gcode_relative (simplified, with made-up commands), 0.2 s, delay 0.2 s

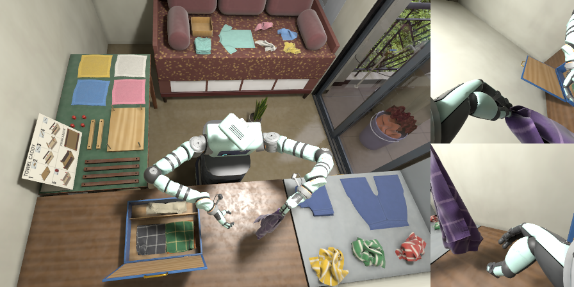R 515 -67 268, -8 76 -65, 100 10 -1, 40, tips 13 13 104, 17 66 105, 4 66 105. L 548 121 531, 39 -33 -86, -49 72 -50, 0, tips 12 -33 106, 21 -40 105, 4 -41 106. Base. Camera 715 -296 1580, -44 13 -89, 10 99 9

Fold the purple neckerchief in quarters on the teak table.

T1 G91 G1 X3.1 Y4.8 Z3.3 A0.7 B0.1 C0.8 S40.6
T2 G91 G1 X0.4 Y-0.2 Z0.0 A0.1 B0.0 C-4.9 S0.0
